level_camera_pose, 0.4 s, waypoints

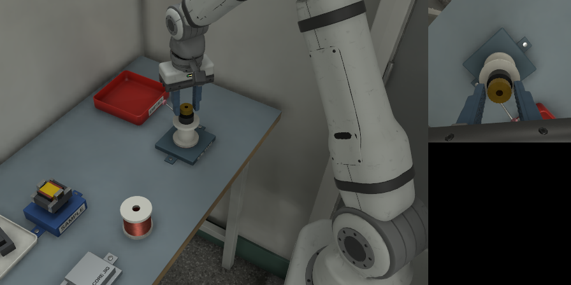R -26 702 833, 0 100 0, -91 0 -41, 37. Base. Camera 821, 4 70 72, 100 -5 0
R493675458500600500409500459037 B500500500

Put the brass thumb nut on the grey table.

R494675458500600500402500518037
